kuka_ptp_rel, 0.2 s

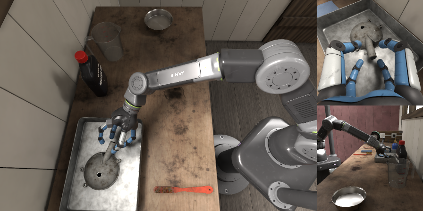R joints -12 47 28 76 -137 -49 -143, 493 493 65, -15 80 -58, 77 -27 -58, 62, tips 0 -39 147, 39 0 147, 0 39 147, -38 0 146. Camera 290 432 696, 29 -24 -93, -68 -73 -2

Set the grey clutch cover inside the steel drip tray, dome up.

PTP_REL {A1 1.39, A2 -3.48, A3 -0.63, A4 -0.67, A5 -0.24, A6 -4.04, A7 2.29}
GRIP(62.0)
